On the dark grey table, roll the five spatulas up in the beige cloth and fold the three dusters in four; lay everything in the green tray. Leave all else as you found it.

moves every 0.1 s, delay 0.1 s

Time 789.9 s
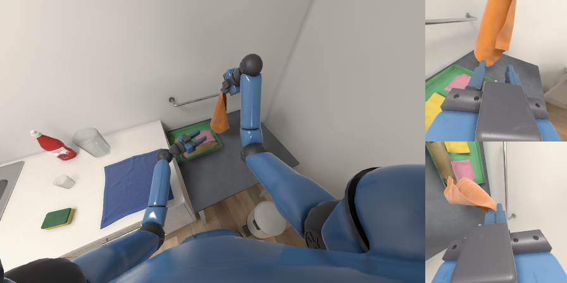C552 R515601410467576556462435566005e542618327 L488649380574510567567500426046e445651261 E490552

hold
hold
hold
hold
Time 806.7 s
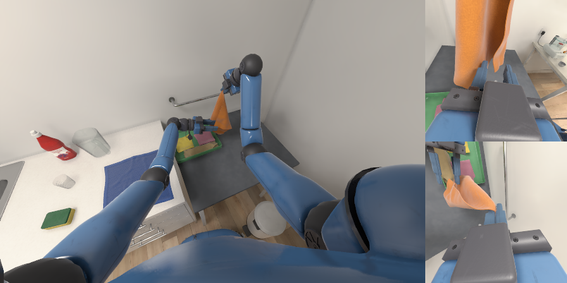C552 R515601410467576556462435566005e542618327 L507646395595524520521500402038e448624303 E490552

hold
hold
hold
hold
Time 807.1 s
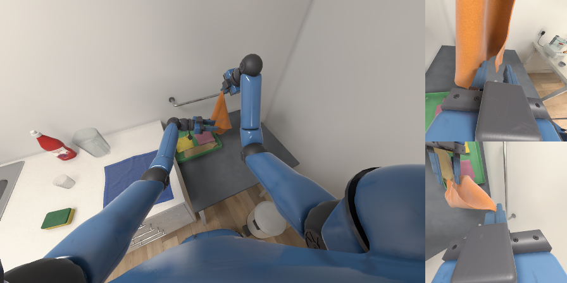C552 R515601410467576556463435566005e542618327 L507646395595524520521500402038e448624303 E490552

hold
hold
hold
hold
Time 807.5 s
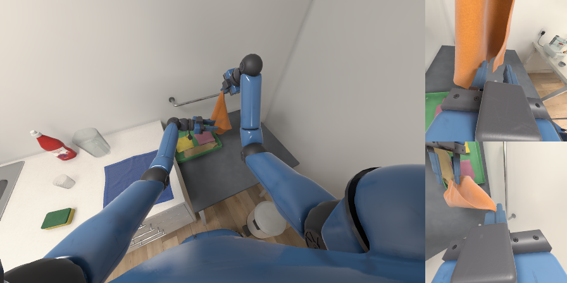C552 R515601410467576556462435566005e542618327 L507646395595524520521500402038e448624303 E490552

hold
hold
hold
hold
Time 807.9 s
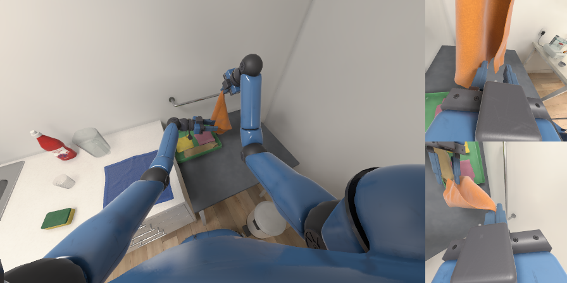C552 R515601410467576556463435566005e542618327 L507646395595524520521500402038e448624303 E490552

hold
hold
hold
hold
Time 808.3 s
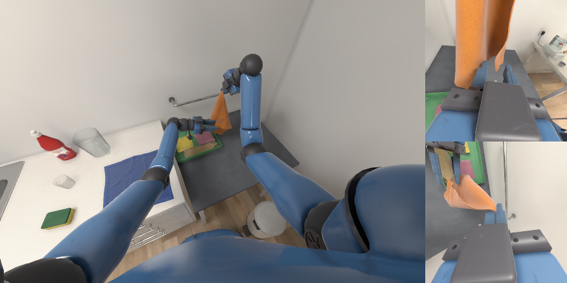C552 R515601410467576556462435566005e542618327 L507646395595524520521500402038e448624303 E490552

hold
hold
hold
hold
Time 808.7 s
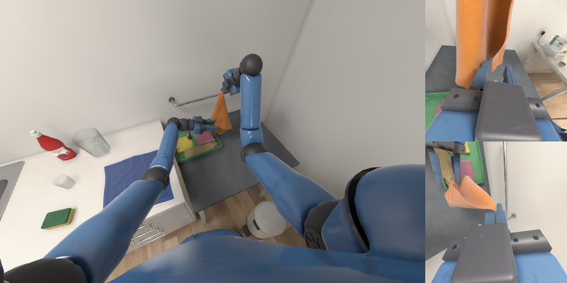C552 R515601410467576556462435566005e542618327 L507646395595524520521500402038e448624303 E490552

hold
hold
hold
hold
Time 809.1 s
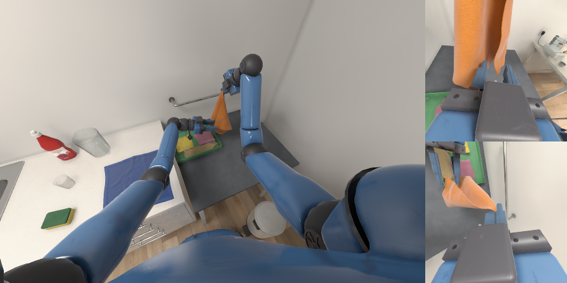C552 R515601410467576556462435566005e542618327 L507646395595524520521500402038e448624303 E490552

hold
hold
hold
hold
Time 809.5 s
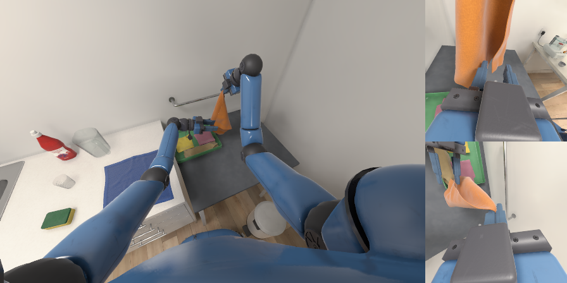C552 R515601410467576556462435566005e542618327 L507646395595524520521500402038e448624303 E490552

hold
hold
hold
hold
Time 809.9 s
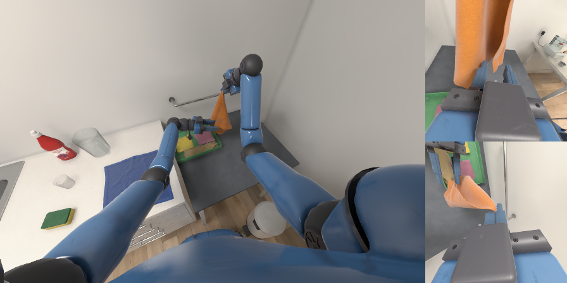C552 R515601410467576556462435566005e542618327 L507646395595524520521500402038e448624303 E490552

hold
hold
hold
hold
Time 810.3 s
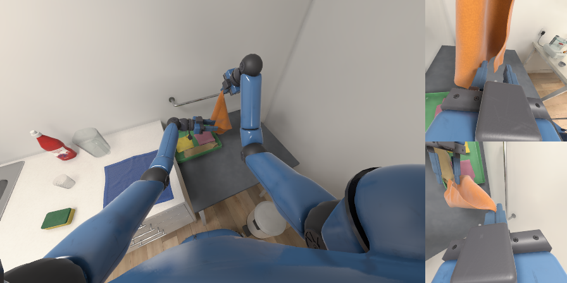C552 R515601410467576556462435566005e542618327 L507646395595524520521500402038e448624303 E490552

hold
hold
hold
hold
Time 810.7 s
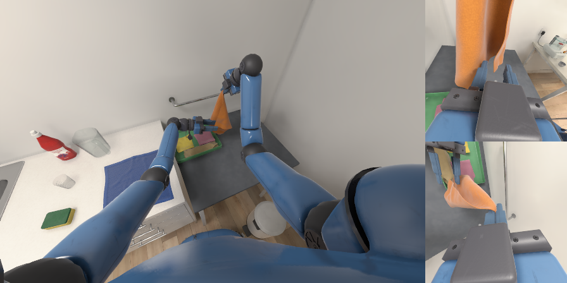C552 R515601410467576556462435566005e542618327 L507646395595524520521500402038e448624303 E490552

hold
hold
hold
hold
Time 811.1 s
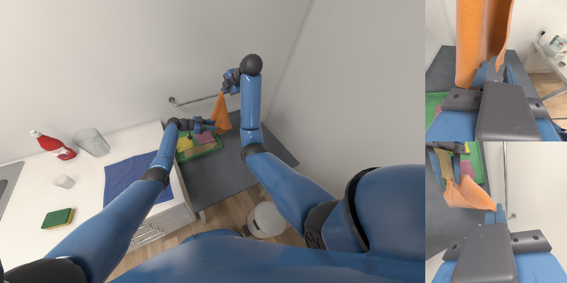C552 R515601410467576556462435566005e542618327 L507646395595524520521500402038e448624303 E490552

hold
hold
hold
hold
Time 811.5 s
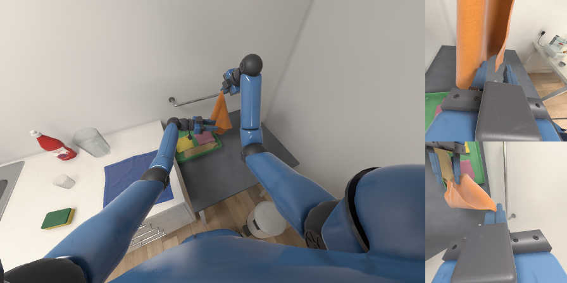C552 R515601410467576556463435566005e542618327 L507646395595524520521500402038e448624303 E490552

hold
hold
hold
hold
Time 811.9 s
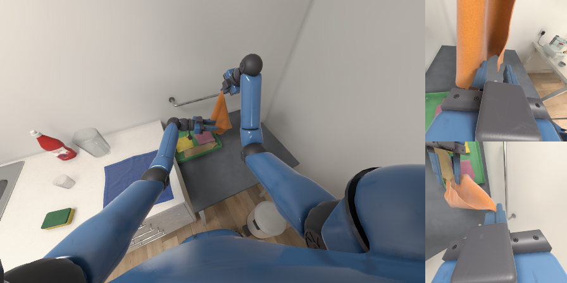C552 R515601410467576556462435566005e542618327 L507646395595524520521500402038e448624303 E490552

hold
hold
hold
hold
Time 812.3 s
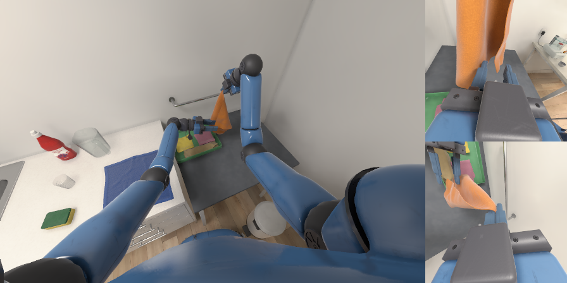C552 R515601410467576556463435566005e542618327 L507646395595524520521500402038e448624303 E490552

hold
hold
hold
hold
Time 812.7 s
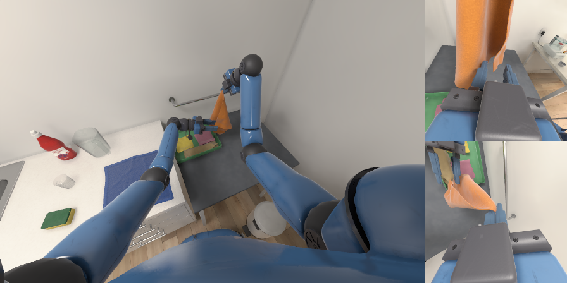C552 R515601410467576556463435566005e542618327 L507646395595524520521500402038e448624303 E490552

hold
hold
hold
hold
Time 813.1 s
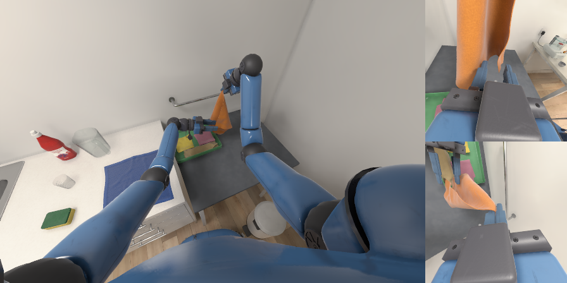C552 R515601410467576556462435566005e542618327 L507646395595524520521500402038e448624303 E490552

hold
hold
hold
hold
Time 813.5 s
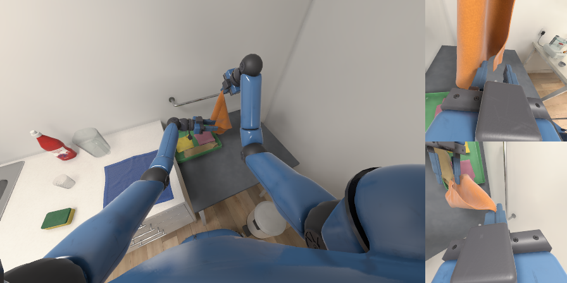C552 R515601410467576556462435566005e542618327 L507646395595524520521500402038e448624303 E490552

hold
hold
hold
hold
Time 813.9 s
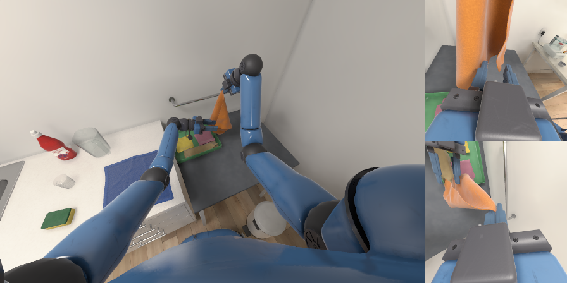C552 R515601410467576556462435566005e542618327 L507646395595524520521500402038e448624303 E490552

hold
hold
hold
hold
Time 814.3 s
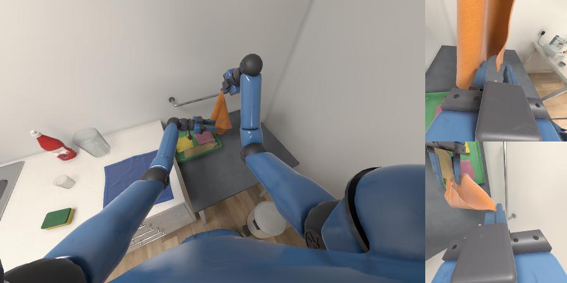C552 R515601410467576556462435566005e542618327 L507646395595524520521500402038e448624303 E490552

hold
L502499499500500500495
L504498498
L505498497
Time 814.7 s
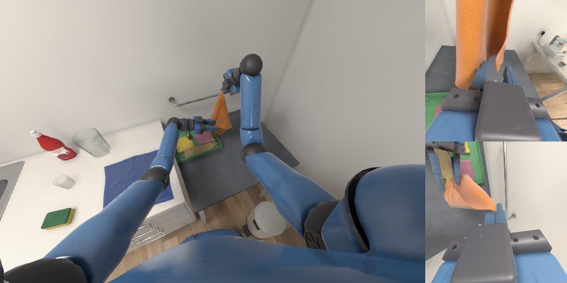C552 R515601410467576556462435566005e542618327 L507646395595524520521500402038e448625303 E490552

L505498497
L503499498
hold
L500500500500500500495
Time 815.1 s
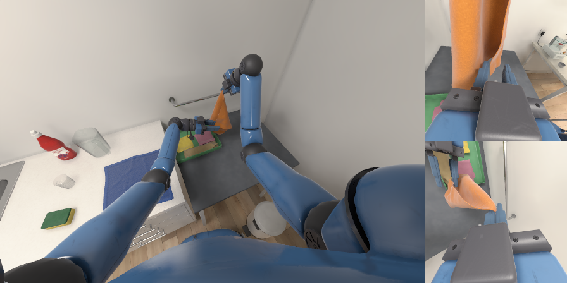C552 R515601410467576556462435566005e542618327 L509646394595524520521500402033e449626302 E490552

hold
L500499500500500500497
hold
hold
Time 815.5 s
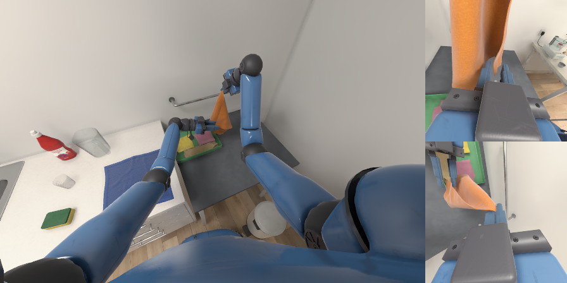C552 R515601410467576556462435566005e542618327 L509646394595524520521500402025e449626302 E490552

hold
hold
hold
hold
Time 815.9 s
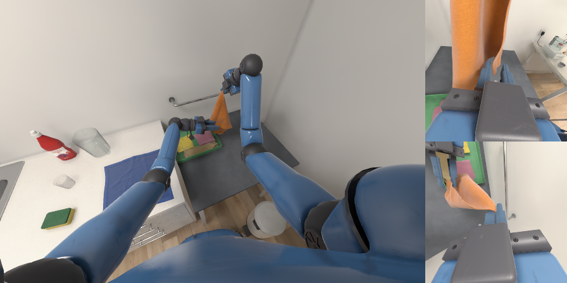C552 R515601410467576556462435566005e542618327 L509645394595524520521500402025e449626302 E490552

L500500499
hold
hold
hold
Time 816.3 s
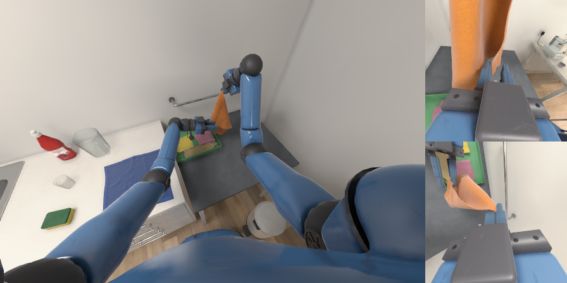C552 R515601410467576556463435566005e542618327 L509646394595524520521500402025e449626302 E490552

hold
hold
hold
hold
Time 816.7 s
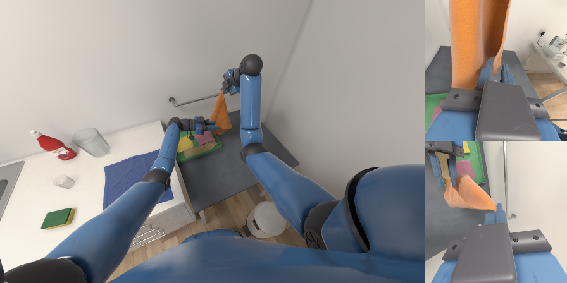C552 R515601410467576556462435566005e542618327 L509646394595524520521500402025e449626302 E490552

hold
hold
hold
hold
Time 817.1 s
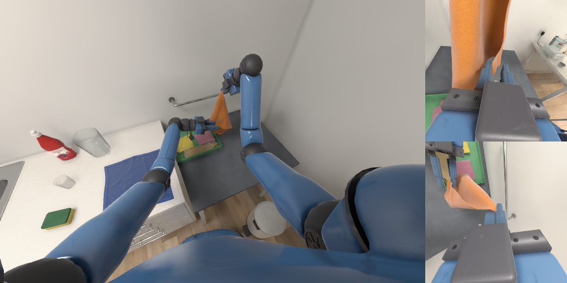C552 R515601410467576556462435566005e542618327 L509646394595524520521500402025e449626302 E490552

hold
hold
hold
hold
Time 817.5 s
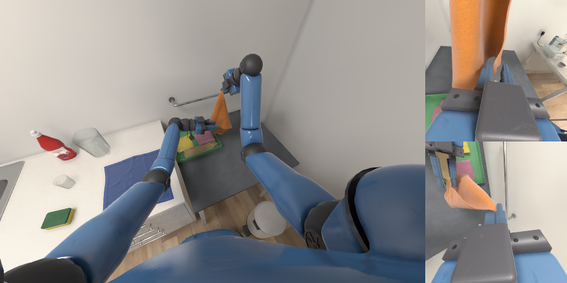C552 R515601410467576556462435566005e542618327 L509646394595524520521500402025e449626302 E490552

hold
hold
hold
hold
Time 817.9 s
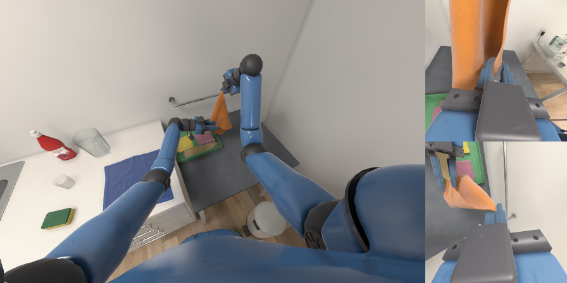C552 R515601410467576556462435566005e542618327 L509646394595524520521500402025e449626302 E490552

hold
hold
hold
hold
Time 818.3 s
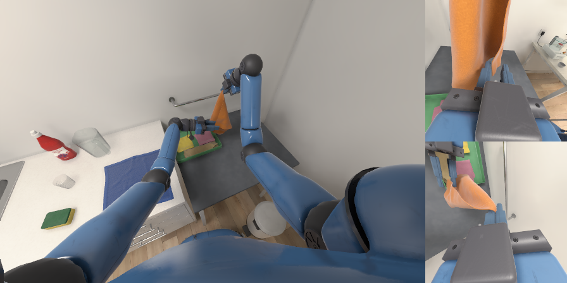C552 R515601410467576556462435566005e542618327 L509646394595524520521500402025e449626302 E490552

hold
hold
hold
hold
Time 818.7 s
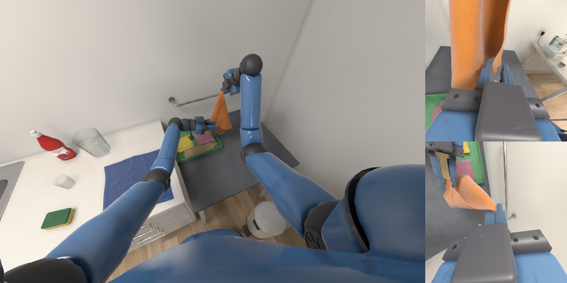C552 R515601410467576556462435566005e542618327 L509646394595524520521500402025e449626302 E490552

hold
hold
hold
hold
hold
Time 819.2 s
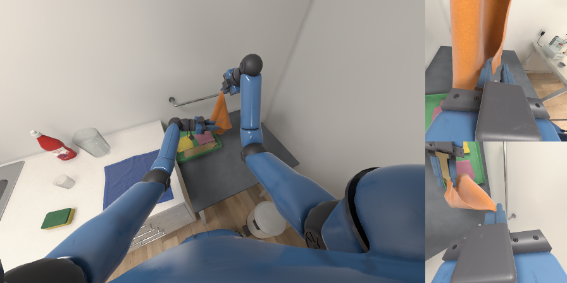C552 R515601410467576556462435566005e542618327 L509646394595524520521500402025e449626302 E490552

hold
hold
hold
hold
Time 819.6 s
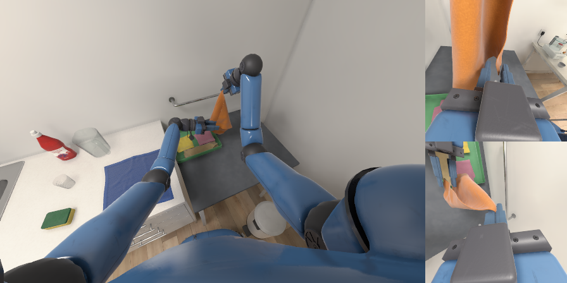C552 R515601410467576556462435566005e542618327 L509646394595524520521500402025e449626302 E490552

hold
hold
hold
hold
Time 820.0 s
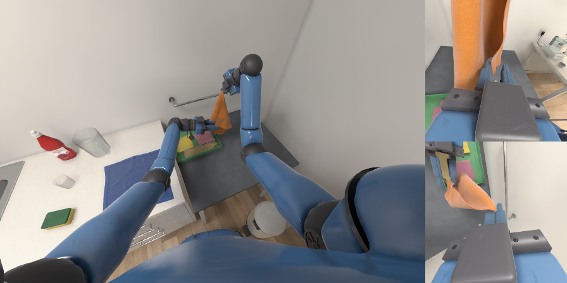C552 R515601410467576556462435566005e542618327 L509646394595524520521500402025e449626302 E490552

hold
hold
hold
hold
